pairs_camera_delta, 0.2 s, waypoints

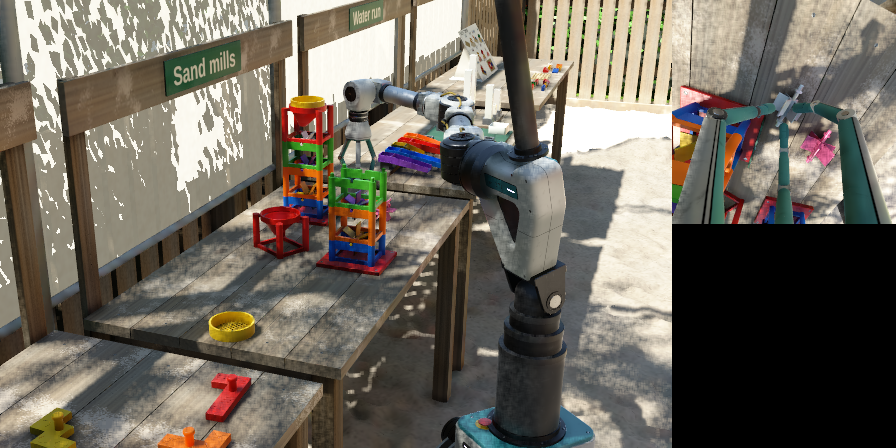R 70 -132 2758, 0 94 34, 86 17 -48, 30, tips 0 -22 199, 19 11 199, -18 10 200. Base. Camera 903, 0 -94 -34

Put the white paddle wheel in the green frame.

position x=-3 y=+16 z=+9 grip=-9 thumb thumb_x=+0 thumb_y=+4 thumb_z=-1 index index_x=-5 index_y=-3 index_z=-2 middle middle_x=+6 middle_y=-3 middle_z=-2 | base forward=+0 left=+0 turn_left=+0.0
